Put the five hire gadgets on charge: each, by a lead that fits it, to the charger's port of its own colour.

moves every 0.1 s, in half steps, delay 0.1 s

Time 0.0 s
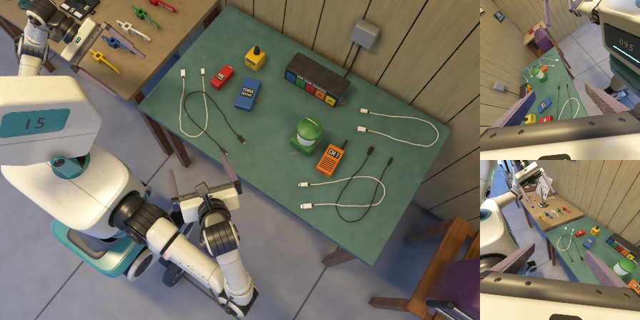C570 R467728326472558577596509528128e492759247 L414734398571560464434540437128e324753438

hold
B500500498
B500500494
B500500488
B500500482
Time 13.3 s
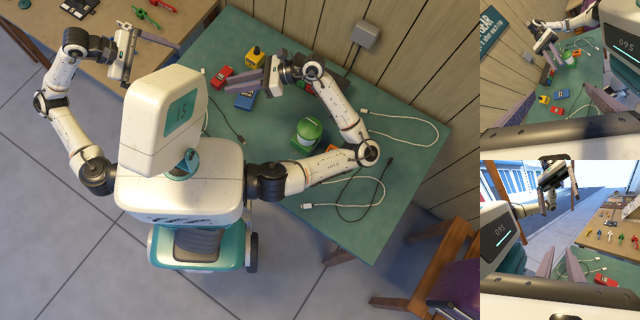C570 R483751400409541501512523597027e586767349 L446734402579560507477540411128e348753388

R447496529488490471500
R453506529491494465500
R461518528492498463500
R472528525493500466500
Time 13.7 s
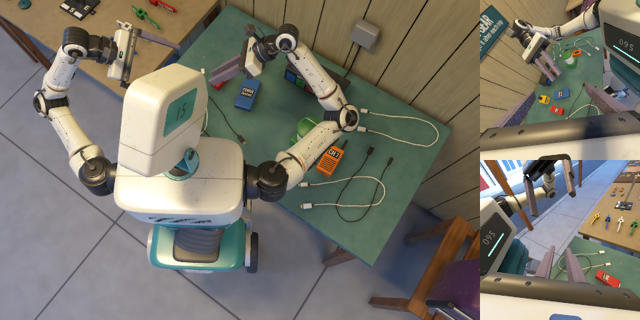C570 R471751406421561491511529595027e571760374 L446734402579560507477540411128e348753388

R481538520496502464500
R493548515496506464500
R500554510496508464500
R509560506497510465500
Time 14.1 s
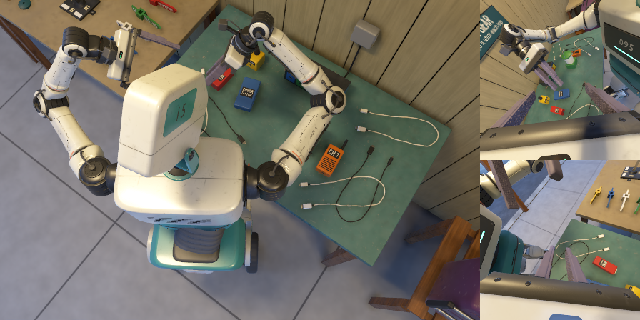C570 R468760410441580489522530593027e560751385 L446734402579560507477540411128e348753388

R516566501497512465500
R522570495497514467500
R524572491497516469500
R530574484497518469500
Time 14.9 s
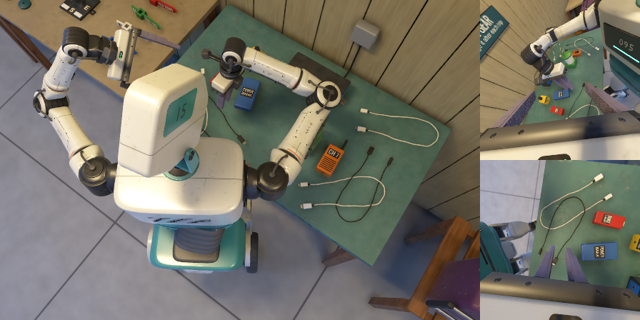C570 R479792405484598492556515581027e557750387 L446734402579560507477540411128e348753388

R538572455494522472500e505500497
R538570449493522474500
R538570447491524474500
R533558454493520478500
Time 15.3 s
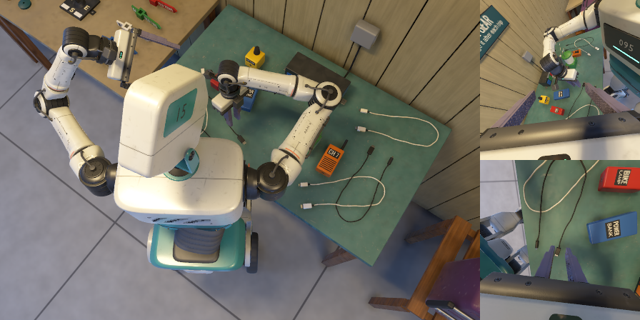C570 R488808394504599488572506570027e558751386 L446734402579560507477540411128e348753388

R524542466495514485500e496506501
R513524480496510491500e498494502
R506508493
hold
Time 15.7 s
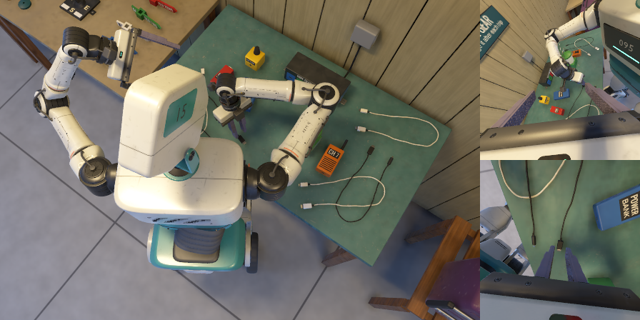C570 R492817388513598484579500562027e557753386 L446734402579560507477540411128e348753388

hold
R498500500
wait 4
R500508500
R500520498
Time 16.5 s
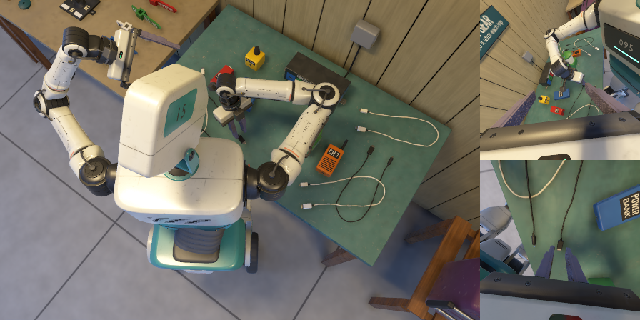C570 R492817388513598483579500562027e558753386 L446734402579560507477540411128e348753388

R502532498
R502540498500500498500
R503540497
R503532497
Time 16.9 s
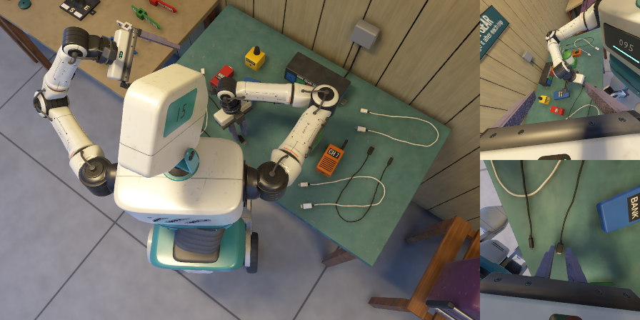C570 R492823388513598483579500562027e557756386 L446734402579560507477540411128e348753388

R502522498
R502514498
hold
hold
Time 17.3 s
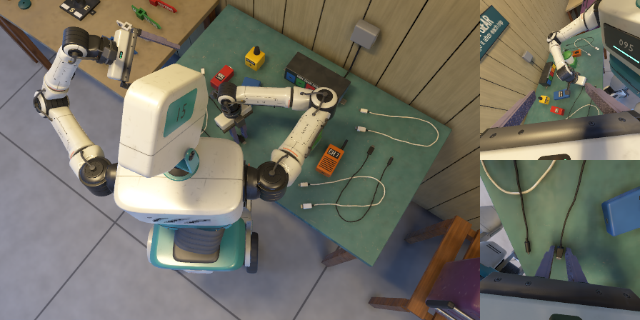C570 R493828387513598484579500562027e558758386 L446734402579560507477540411128e348753388

R500504498500500500472
hold
hold
hold
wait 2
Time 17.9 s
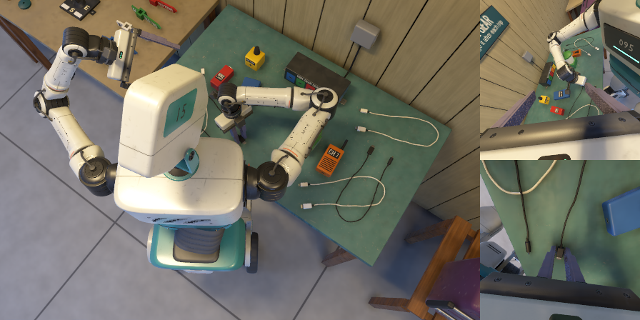C570 R492828387513598484578500562016e558759386 L446734402579560507477540411128e348753388

hold
hold
R502492502
R501476504
R499452506500496500500
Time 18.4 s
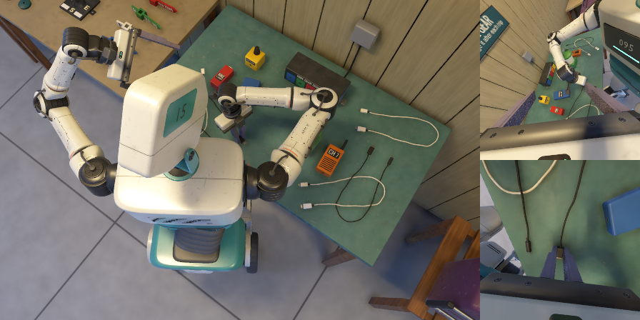C570 R493828387513598484579500562016e558758386 L446734402579560507477540411128e348753388

R501436506500488500500
R510430508500478500500e502452502
R518434510498472500500e509438496
R530442515498468500500e517440487
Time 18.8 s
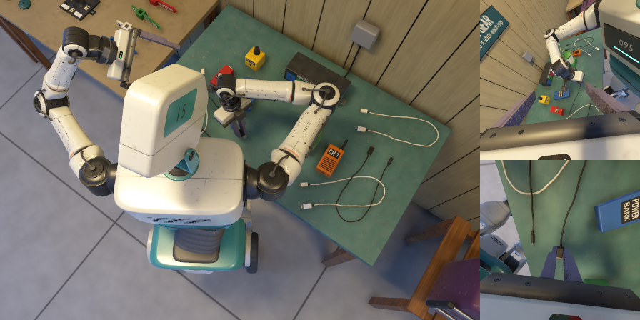C570 R493815389514598486572500569016e558751386 L446734402579560507477540411128e348753388

R540452521500464500500e521444480
R550466525500464500500e530464474
R556476525500464498500e535474469
R561486528500464498500e536478465
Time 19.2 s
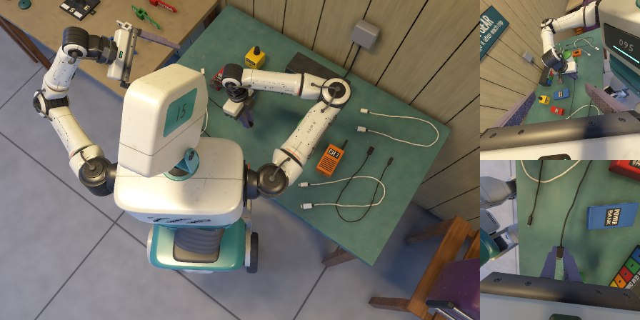C570 R502804393517598489552500585016e563739382 L446734402579560507477540411128e348753388

R563494528500464500500e539490461
R566500527500464500500e542504460
R566502525500464500500e538506459
R564504524500464498500
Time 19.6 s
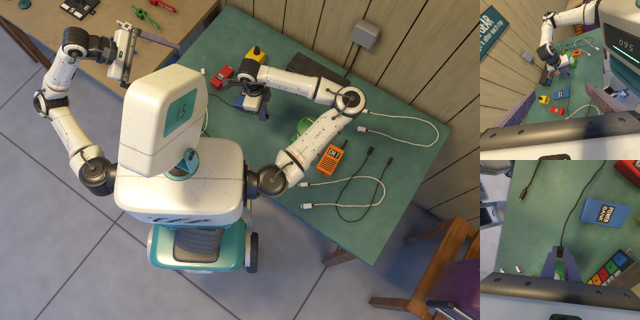C570 R516802399520598495526500596016e572737373 L446734402579560507477540411128e348753388

R564504524500464498500
R565502520500464500500
R568500519500464500500
R566498518500464500500
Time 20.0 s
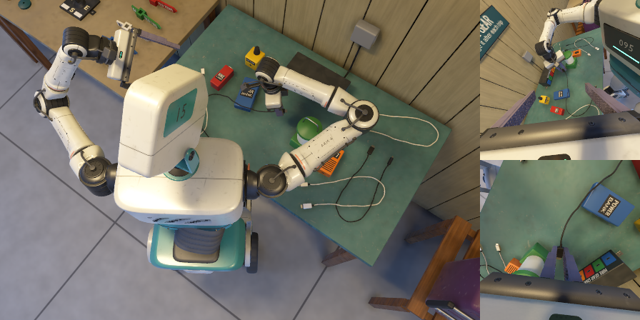C570 R531803403520598500499500600016e580740363 L446734402579560507477540411128e348753388

R566498518500464498500
R566498516500462498500
R566498515500462500500
R566500515500464500500
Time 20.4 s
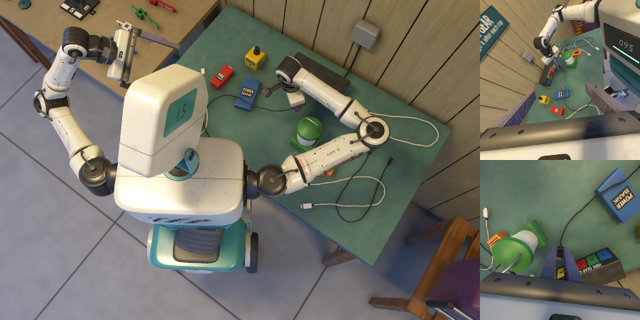C570 R546803407520598506471500596016e587742352 L446734402579560507477540411128e348753388

R566502515500464500500
R564508514500464498500
R562516516500464498500
R556528514500464500500
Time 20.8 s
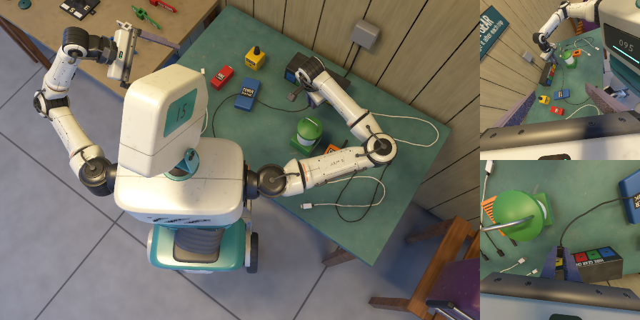C570 R561803410517598511446500584016e590745341 L446734402579560507477540411128e348753388

R550538515500464500500
R539548517500466498500
R532552515500470498500
R520544513500478500500
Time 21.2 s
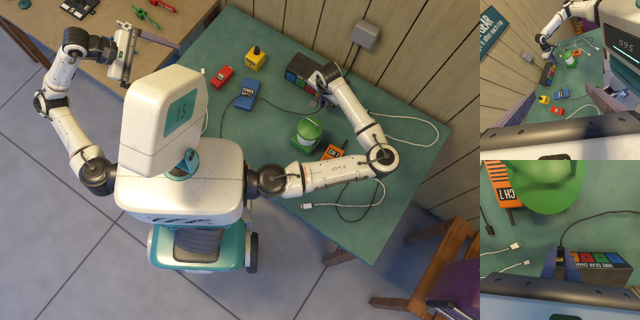C570 R572811414514598515426500567016e592748335 L446734402579560507477540411128e348753388

R510532508502488500500
R503518503
R500506500500498500500
hold
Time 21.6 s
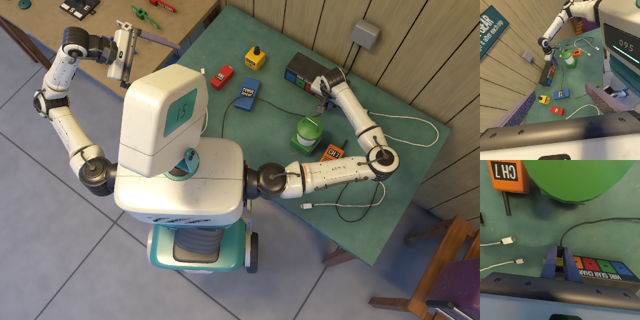C570 R575819415512598517419500558016e592749333 L446734402579560507477540411128e348753388

hold
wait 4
R500502502
R501506506500502500500
R504510511
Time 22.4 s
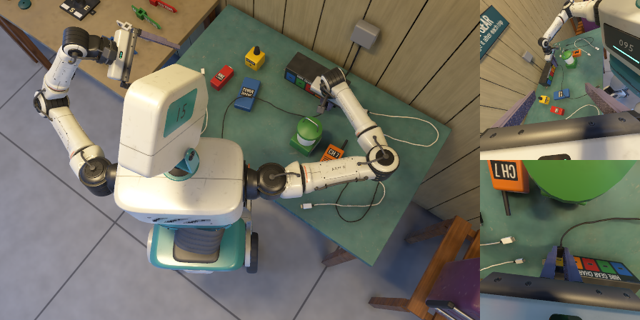C570 R575819416512598517418500558016e592749334 L446734402579560507477540411128e348753388

R505508513
R507504514502500500500
R509502514
R512502519504500499500
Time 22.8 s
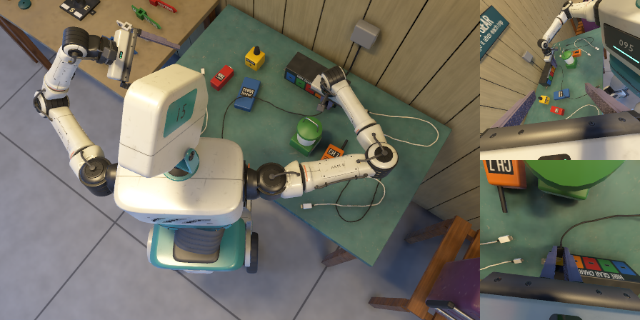C570 R575821418512598516419500559016e592749336 L446734402579560507477540411128e348753388

R516502522
R515502524505500497500
R514502521
hold
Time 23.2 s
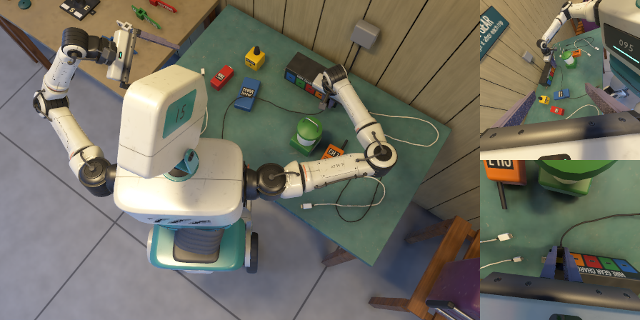C570 R577821419512598516419500559016e591749337 L446734401580560507477540411128e348753388

hold
R511502517
R507502514
R504502509504500499500
R501502504
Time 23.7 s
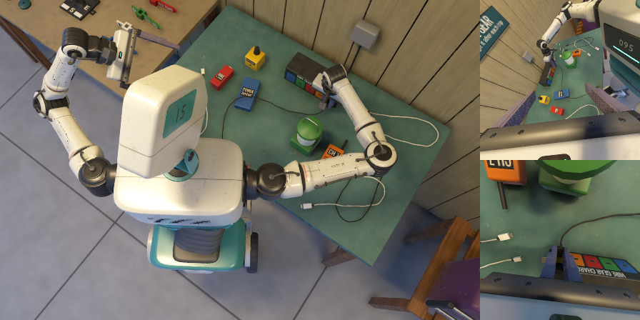C570 R577821419512598516419501559016e591749337 L446734402580560507477540411128e348753388

R498502500
R497500497
hold
hold
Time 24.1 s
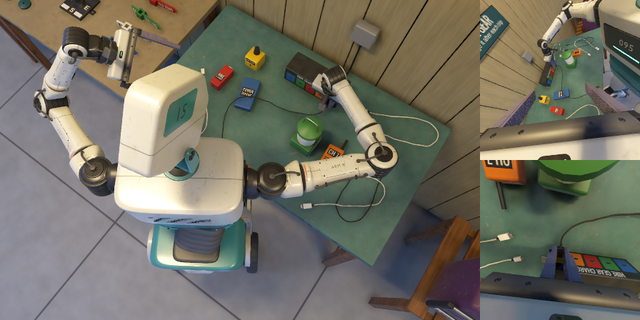C570 R577821419513598518419500559016e592749336 L446734402579560507477540411128e348753388

R497500497498500502512
hold
hold
hold
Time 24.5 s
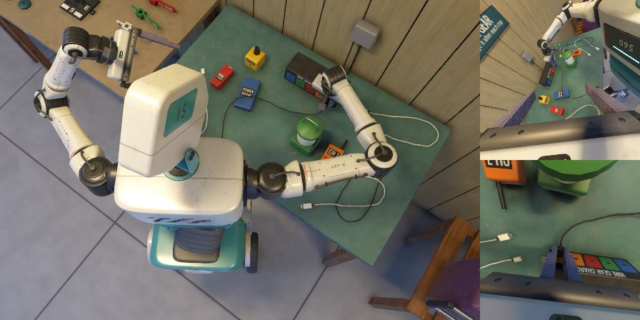C570 R576821419513598517419500559016e592749336 L446734402579560507477540411128e348753388

hold
hold
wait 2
R498488498
R499474496
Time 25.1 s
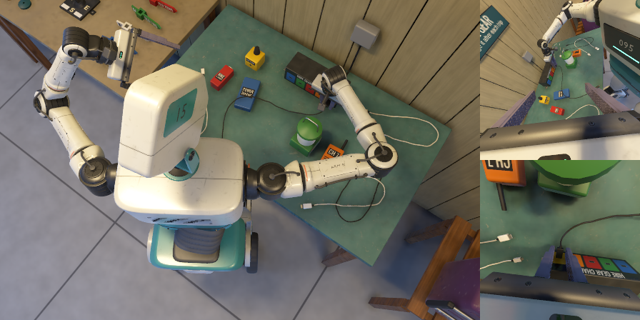C570 R576821419512598517419500559028e592749336 L446734402579560507477540411128e348753388

R502458490498506502500
R509448486495512503500
R520450482492520507500
R529458480490526508500
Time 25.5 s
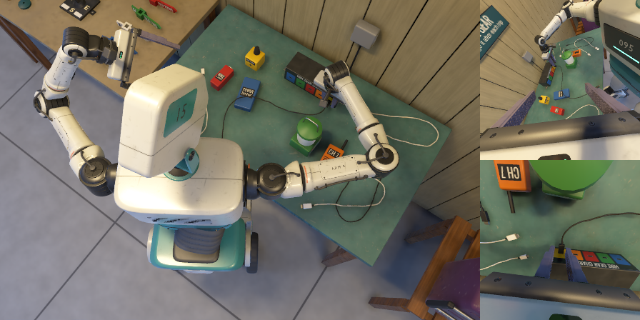C570 R577812416511598515422500562028e592748335 L446734402579560507477540411128e348753388

R533468479490530510500
R534474477490532510500
R536480475489532512500
R540486474491532512500
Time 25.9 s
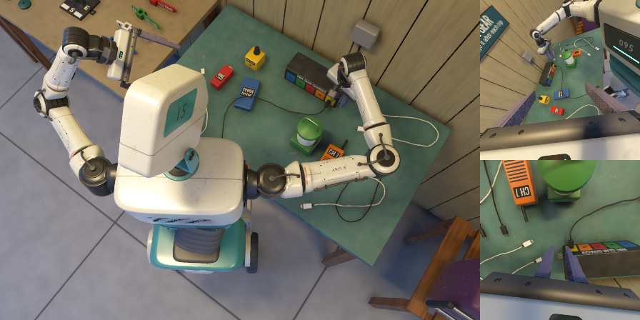C570 R584804412506600505438500578028e592747334 L446734402579560507477540411128e348753388

R542490474491534512500
R540494474493534513500
R540498476493532513500
R542502476493532513500
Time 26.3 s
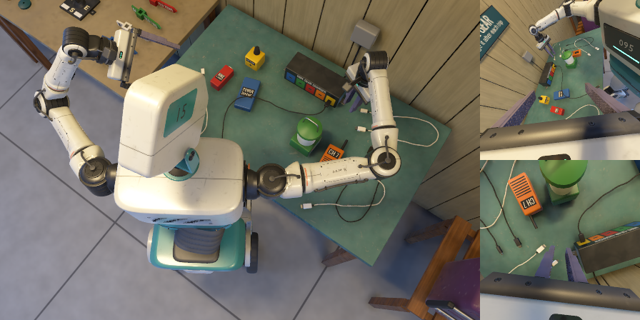C570 R592802406496600499460499591028e592747333 L446734402579560507477540411128e348753388

R540506476495532513500
R540510476497532514500
R538514478499532514500
R537520481499532514500
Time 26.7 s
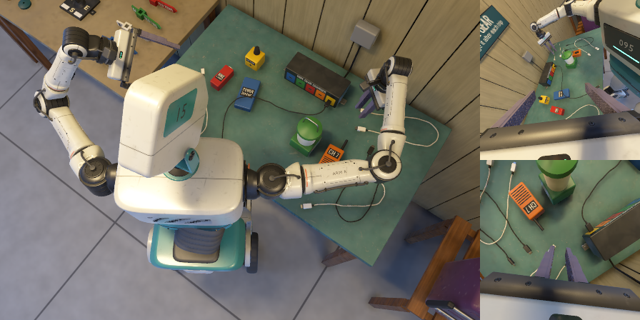C570 R602803400484599497484500599028e593748330 L446734402579560507477540411128e348753388

R534524483499532514500
R532530484501532515500
R528536486501530515500
R523538489501526513500
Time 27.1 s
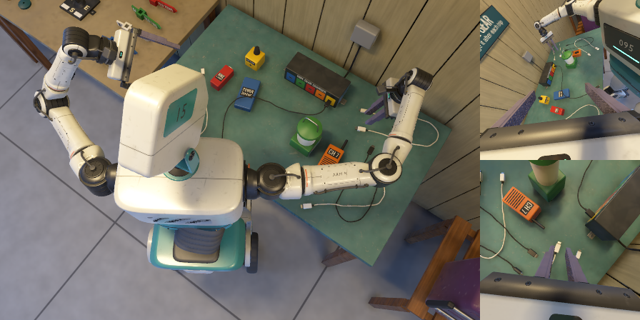C570 R609808396473596503509500600028e593748328 L446734402579560507477540411128e348753388

R518534494501518506500
R511526494501510504500
R505516497
R502506500500502500500
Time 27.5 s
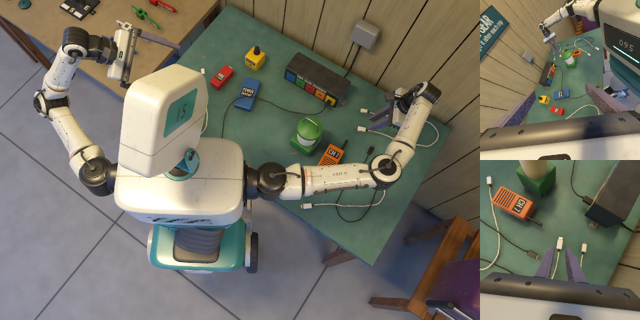C570 R613816394466594508523500597028e593749327 L446734402579560507477540411128e348753388

hold
R500498500
hold
hold
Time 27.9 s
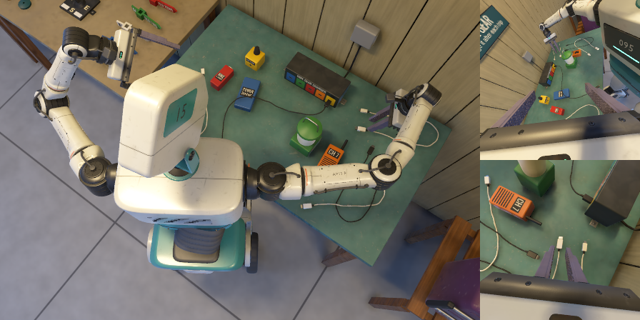C570 R613816394466594508524500597028e593750327 L446734402579560507477540411128e348753388

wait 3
R496508501
R492518500
R487530501500502500500
R485538503
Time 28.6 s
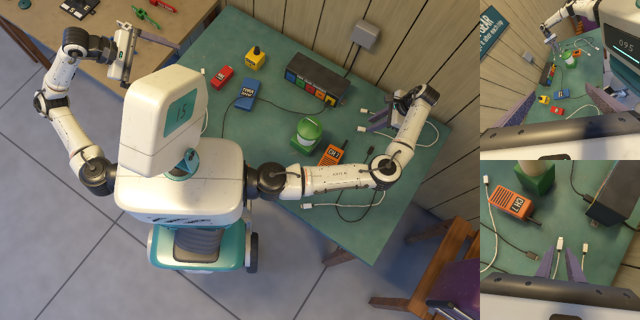C570 R612818394467594508524500597028e593750327 L446734402579560507477540411128e348753388

R485536503500502498500
R487530501
R491520502
R494512501
